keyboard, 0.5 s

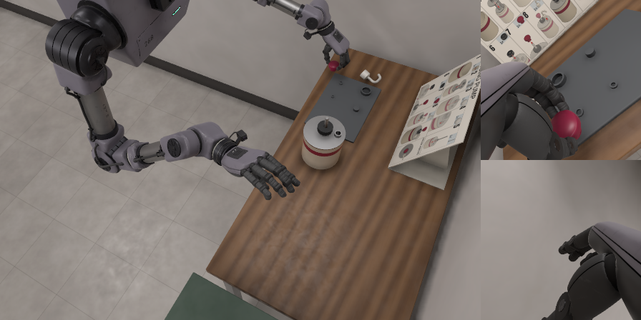R 32 776 397, 59 46 -66, 43 -87 -23, 96, tips 15 -12 123, 26 105 124, 5 106 125, -16 106 122, -40 102 103. L 291 1154 1141, 0 100 1, -81 0 59, 32, tips 14 -24 124, 23 -70 125, 5 -71 125, -12 -41 57, -27 -39 53. Base. Camera 1240, -6 85 52, 100 7 0

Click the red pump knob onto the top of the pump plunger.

L> a22 r54 s99 e10 x15 ring 0 -1 -1 little 0 -2 -2
